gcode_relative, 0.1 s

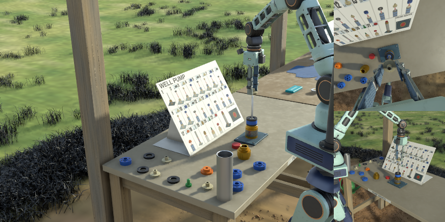R 544 -74 1052, 0 0 -100, 40 -92 0, 41. Base. Camera -872 1195 1656, 81 -46 -35, -51 -86 -4

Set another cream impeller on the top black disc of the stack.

G91 G1 X-0.6 Y0.0 Z-5.6 A0.0 B0.0 C0.0 S32.0
